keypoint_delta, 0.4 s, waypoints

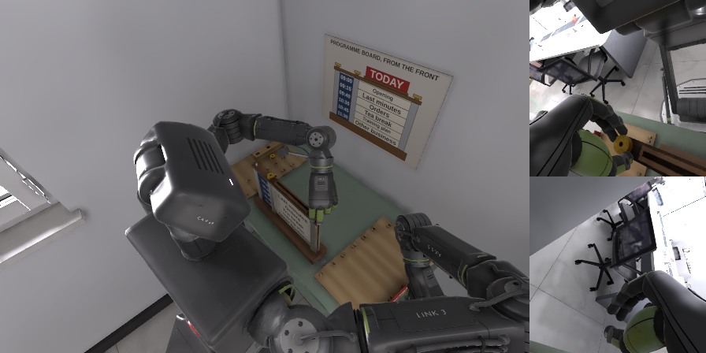R 286 800 234, -30 92 -24, 44 -8 -89, 13, tips 15 33 124, 24 61 125, 6 60 125, -10 40 66, -21 39 60. L 66 689 471, 0 100 0, 9 0 100, 20, tips 16 -29 124, 24 -64 125, 6 -64 125, -10 -43 56, -22 -42 51. Base. Camera 939, -9 73 67, 99 12 0

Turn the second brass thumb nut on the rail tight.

R500500500t500500500i500501500m500500500r500500500l500500500 L499500500503500508498500494t499503500i500496500m500495500r500501501l501500500 B500500500
